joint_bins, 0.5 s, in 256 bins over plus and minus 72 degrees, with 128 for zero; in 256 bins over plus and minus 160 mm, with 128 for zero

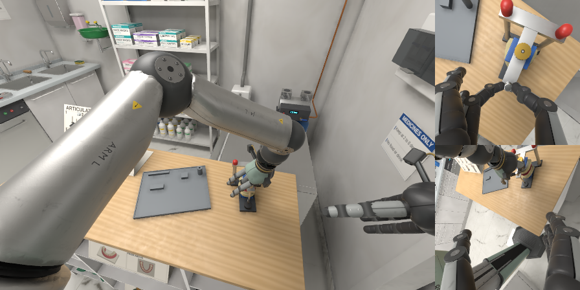R joints 53 74 -16 139 -79 28 -129, 393 -186 364, 20 64 -74, 42 -74 -52, 126, tips 0 -75 145, 23 74 147, 0 74 147, -23 74 147. L joints 112 -6 -127 82 -64 12 -65, 598 6 157, 25 18 -95, 49 -87 -4, 9, tips 0 15 144, 23 -78 145, 0 -12 146, -23 -78 145. Torso joints 856. Base. Camera 139 18 695, 76 19 -62, 24 -97 0

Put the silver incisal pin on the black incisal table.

128 128 128 128 128 128 128 255 128 128 128 128 128 128 128 128 128 128 128 128 127 128 128 128 128 127 128 0 128 128 128 128 128 128 128 128 128 128 128 128 128 128 128 128
